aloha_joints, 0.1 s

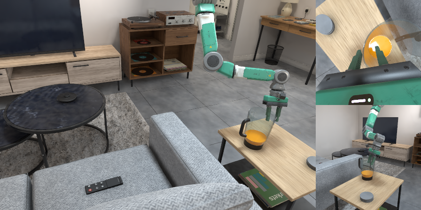R joints -72 27 -76 82 6 -89 76, -218 444 698, 18 30 -94, 94 -34 8, 40. Torso joints 422. Base. Camera 776 1142 1363, -37 -78 -50, -91 40 4
[-1.260, 0.473, -1.325, 1.440, 0.101, -1.554, 1.321, 0.36, 0.422, 0.000, 0.000, 0.000]

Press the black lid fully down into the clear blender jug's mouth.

[-1.234, 0.465, -1.330, 1.479, 0.094, -1.572, 1.310, 0.36, 0.422, 0.000, 0.000, 0.000]
